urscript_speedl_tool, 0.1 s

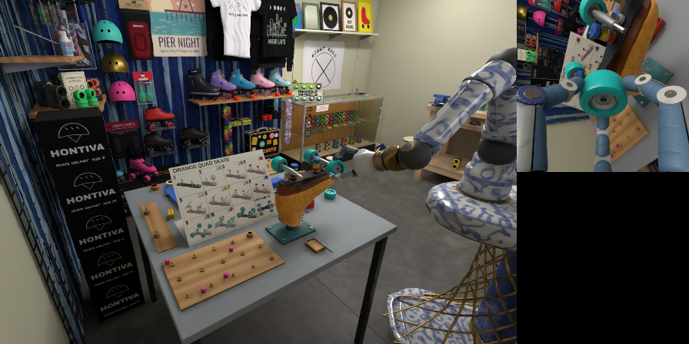R 265 352 832, -53 45 72, 14 88 -45, 52, tips 0 -33 146, 30 17 146, -31 18 146. Base. Camera 1424, 0 40 92, 100 0 0

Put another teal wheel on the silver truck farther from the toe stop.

speedl(in_tool([-0.245, 0.099, 0.035, 0.54, 0.00, -1.41]), a=5)
rq_move(188)
set_thumb([0.000, 0.000, 0.000])
set_index([0.000, 0.000, 0.000])
set_middle([0.000, 0.000, 0.000])
set_base([0.000, 0.000, 0.00])
